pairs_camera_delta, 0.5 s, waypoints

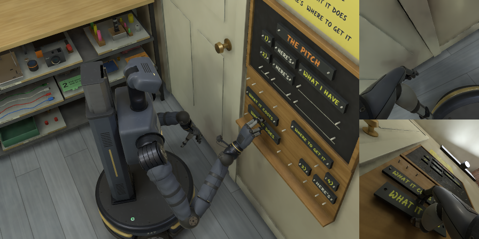R 366 22 1938, 89 -38 26, -7 -67 -74, 38, tips 15 19 124, 24 72 125, 7 72 125, -10 41 57, -22 41 52. L 64 134 2422, -24 78 58, -81 17 -56, 96, tips 15 12 123, 21 -106 124, 4 -106 125, -13 -107 122, -28 -104 102. Base. Camera 2207, -6 -68 -73

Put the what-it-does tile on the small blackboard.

R: position x=-22 y=+6 z=-40 rotation rx=+0.0 ry=+0.0 rz=+0.0 grip=-15 thumb thumb_x=+3 thumb_y=+29 thumb_z=-8 index index_x=-2 index_y=-14 index_z=-3 middle middle_x=-1 middle_y=-14 middle_z=-4 ring ring_x=-1 ring_y=+1 ring_z=-1 little little_x=+0 little_y=+0 little_z=+0 | L: position x=+0 y=+0 z=+0 | base forward=+0 left=+0 turn_left=+0.0
